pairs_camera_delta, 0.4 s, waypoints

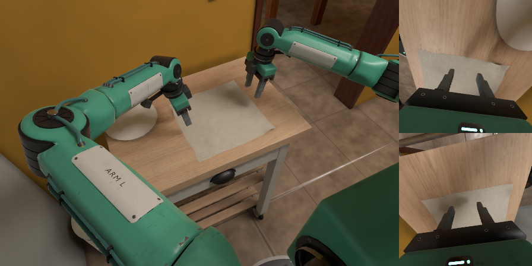R 190 -157 953, -10 67 74, 40 71 -58, 55. L -51 -58 902, 21 55 81, -41 -70 59, 55. Camera 1620, -6 -62 -79

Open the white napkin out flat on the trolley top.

R: position x=-4 y=+41 z=+42 rotation rx=-0.1 ry=-0.3 rz=-0.4 | L: position x=+10 y=+37 z=+44 rotation rx=+0.0 ry=-0.3 rz=-0.4
